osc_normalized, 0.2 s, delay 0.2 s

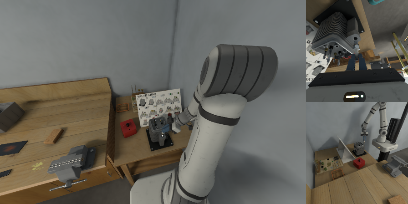R 381 -23 213, 20 59 -78, -95 33 0, 10. Base. Camera 6 132 785, 75 -16 -64, -21 -98 0

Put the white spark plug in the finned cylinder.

[-0.001, -0.001, -0.076, 0.000, 0.000, 0.000, 0.99, 0.000, 0.000, 0.000]
